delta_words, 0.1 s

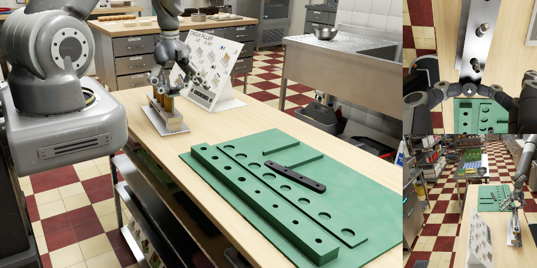R -96 378 1114, 2 100 1, 87 -2 50, 23, tips 0 -25 157, 30 113 167, 0 21 159, -30 115 165. Base. Camera 1375, 0 44 90, 100 0 0

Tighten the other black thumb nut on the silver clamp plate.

R up 1 cw 9 close 16t500515492i500496503m500476486r500492505 B500500500
